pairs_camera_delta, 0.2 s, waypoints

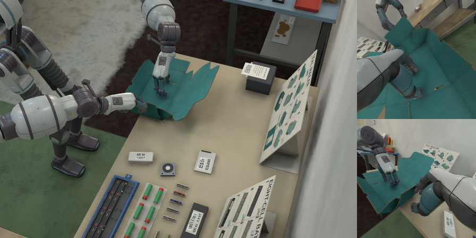R -192 -44 1818, 20 27 94, 97 -21 -14, 37, tips 22 32 152, 30 87 154, 6 92 154. L -65 -152 2026, 14 64 76, 29 -76 59, 56, tips 21 -20 153, 29 -96 154, 6 -97 155. Base. Camera 2352, -3 -61 -79

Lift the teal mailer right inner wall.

R: position x=+2 y=+5 z=+1 rotation rx=-0.9 ry=-3.6 rz=-9.5 grip=+21 thumb thumb_x=-1 thumb_y=-12 thumb_z=+1 index index_x=+0 index_y=+16 index_z=+1 middle middle_x=+0 middle_y=+5 middle_z=+1 | L: position x=+0 y=+7 z=+13 rotation rx=-0.1 ry=-0.2 rz=+0.3 grip=+1 thumb thumb_x=+2 thumb_y=+1 thumb_z=+0 index index_x=+0 index_y=-2 index_z=+0 middle middle_x=+0 middle_y=+0 middle_z=+0 | base forward=+0 left=+0 turn_left=+0.0
